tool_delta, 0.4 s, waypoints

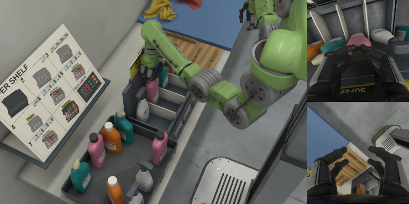R 474 1099 1338, 0 100 0, 33 0 -94, 50, tips 18 -33 146, 18 33 147, -18 33 147, -18 -33 146. L -4 1109 1000, 0 100 0, -62 0 -78, 6, tips 19 11 145, 18 -11 145, -18 -9 144, -18 10 144. Base. Camera 1311, 0 79 61, 100 0 0

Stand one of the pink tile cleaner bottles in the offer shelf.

R499500500500500500501t500500500i500500500m500500500r500500500 L499501503500500500504t500503500i500498501m500498500r500503500 B500500500
